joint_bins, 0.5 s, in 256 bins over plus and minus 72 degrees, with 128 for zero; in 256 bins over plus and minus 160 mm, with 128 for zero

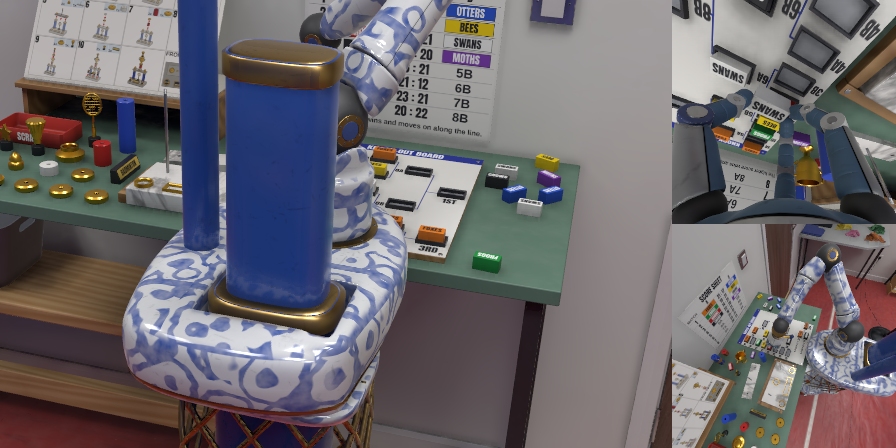R joints -140 -46 -108 131 -76 49 -4, 433 109 75, 21 0 -98, 4 100 1, 32, tips 0 -47 147, 9 9 147, -9 9 146. Torso joints 583. Base. Camera -1262 -358 764, 88 23 -43, 27 -96 4

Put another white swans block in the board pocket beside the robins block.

121 126 124 132 119 125 138 30 128 128 128 128 128 128 128 128 128 128 128 128 128
